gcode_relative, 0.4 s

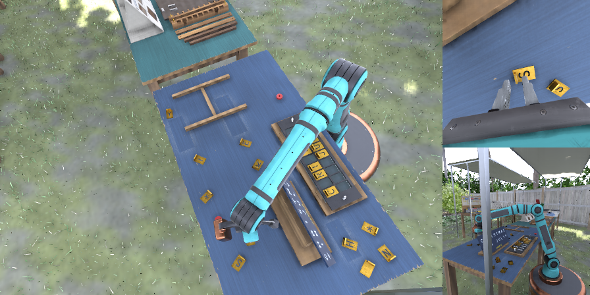R 780 179 894, 0 0 -100, 47 88 0, 24. Base. Camera 904 352 1918, -22 -44 -87, -80 60 -10

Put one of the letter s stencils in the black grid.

G91 G1 X0.4 Y-0.2 Z-13.8
